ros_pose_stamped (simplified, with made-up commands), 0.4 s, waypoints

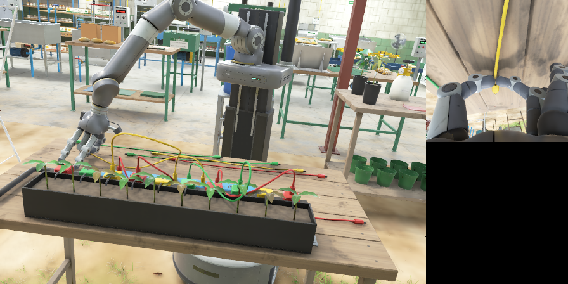R 652 -376 19, 11 -22 -97, 99 13 9, 0, tips 0 -16 157, 30 112 167, 0 8 159, -30 112 167. Base. Camera 1640 534 572, -87 -36 -34, -41 91 9
pose: {position: {x: 0.6519, y: -0.3764, z: 0.0191}, orientation: {x: 0.660, y: 0.742, z: -0.044, w: 0.114}}
gripper: {position: 0.0001}
thumb: {thumb_x: 0.0000, thumb_y: -0.0156, thumb_z: 0.1571}
index: {index_x: 0.0303, index_y: 0.1122, index_z: 0.1669}
middle: {middle_x: 0.0000, middle_y: 0.0077, middle_z: 0.1590}
ring: {ring_x: -0.0303, ring_y: 0.1120, ring_z: 0.1670}
base: {forward: 0.0000, left: 0.0000, turn_left: 0.000}

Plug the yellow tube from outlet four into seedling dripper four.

pose: {position: {x: 0.6529, y: -0.3729, z: 0.0938}, orientation: {x: 0.727, y: 0.675, z: -0.042, w: 0.119}}
gripper: {position: 0.0000}
thumb: {thumb_x: 0.0000, thumb_y: -0.0116, thumb_z: 0.1561}
index: {index_x: 0.0303, index_y: 0.0988, index_z: 0.1753}
middle: {middle_x: 0.0000, middle_y: 0.0000, middle_z: 0.1553}
ring: {ring_x: -0.0303, ring_y: 0.0988, ring_z: 0.1752}
base: {forward: 0.0003, left: 0.0000, turn_left: 0.000}
